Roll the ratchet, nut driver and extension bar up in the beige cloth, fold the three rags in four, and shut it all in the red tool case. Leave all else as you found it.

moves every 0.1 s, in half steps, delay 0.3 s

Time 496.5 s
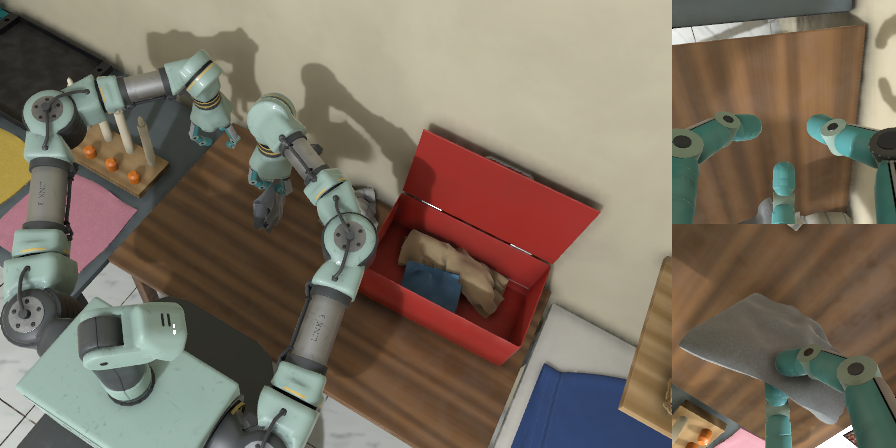C558 R492768432502600503469503405065t500394633i507498640m492498641e527718370 L459775471509598515509484598040t500528647i524486646m476486647e391721430

hold
hold
hold
hold
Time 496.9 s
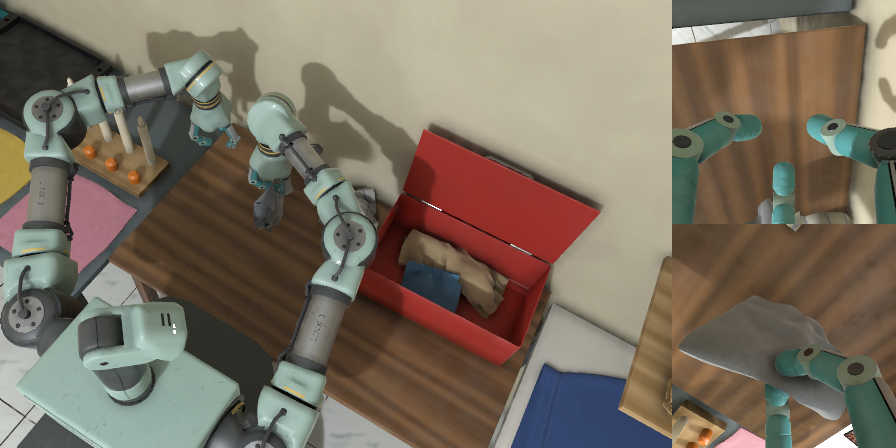C558 R492768432502600503469503405065t500394633i507498640m492499641e527718370 L459775471509598515509484598040t500528647i524486646m476486647e391721430

hold
hold
hold
hold
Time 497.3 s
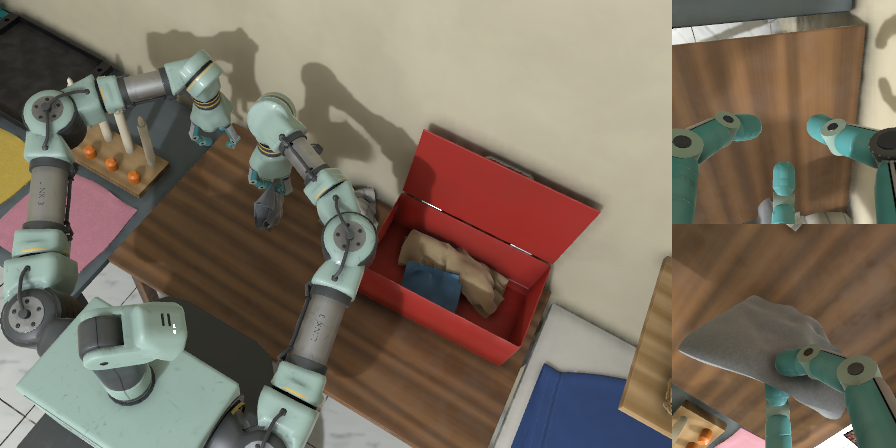C558 R492768432502600503469503405065t500394633i507498640m492499641e527718370 L459775471509598515509484598040t500528647i524486646m476486647e391721430

hold
hold
hold
hold
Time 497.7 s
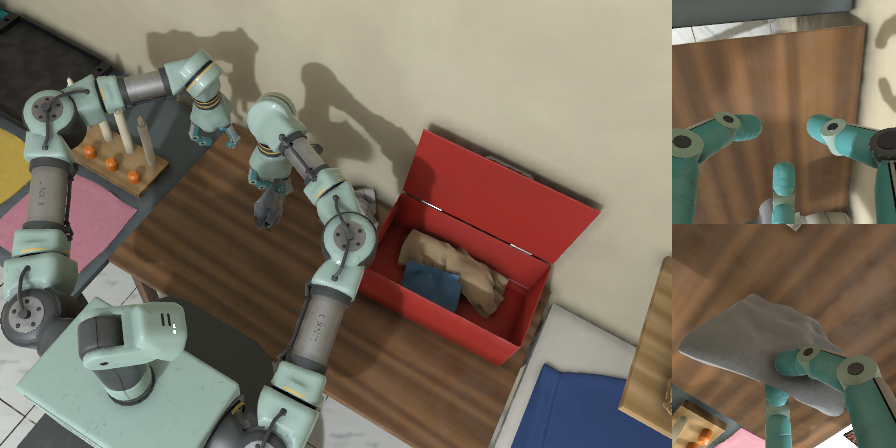C558 R492768432502600503469503405065t500394633i507498640m492499641e527718370 L459775471509598515509484598040t500528647i524486646m476486647e391721430

hold
hold
hold
hold
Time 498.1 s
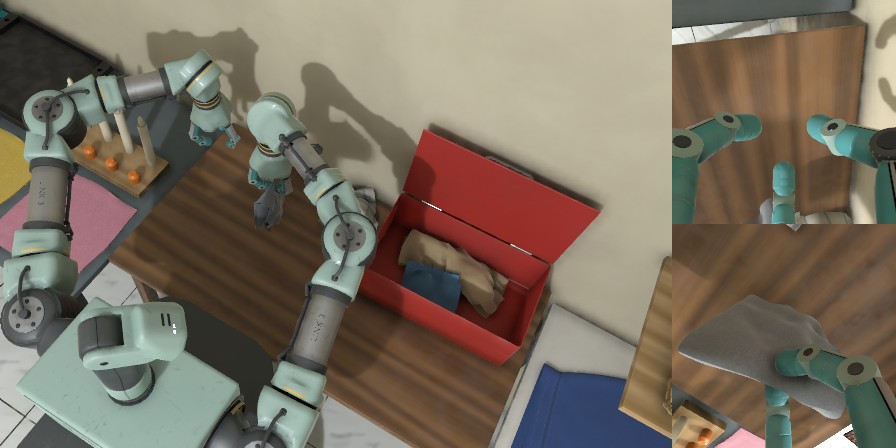C558 R492768432502600503469503405065t500394633i507498640m492498641e527718370 L459775471509598515509484598040t500528647i524486646m476486647e391721430

hold
hold
hold
hold
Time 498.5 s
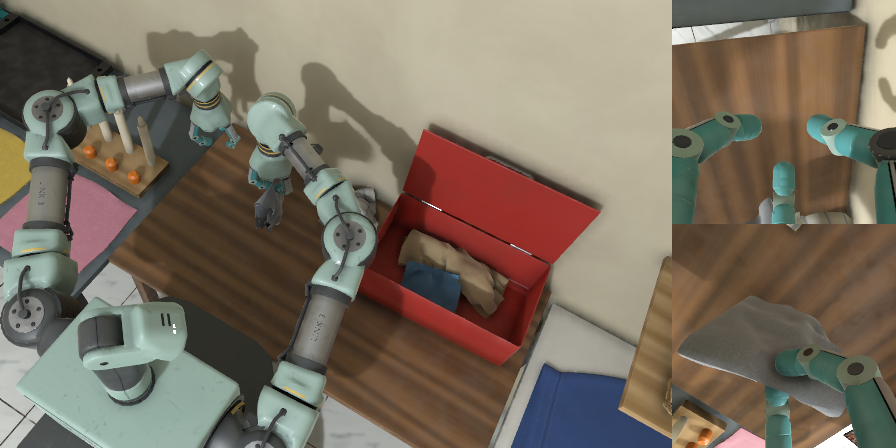C558 R492768432502600503469503405065t500394633i507498640m492499641e527718370 L459775471509598515509484598040t500528647i524486646m476486647e391721430

hold
hold
hold
hold
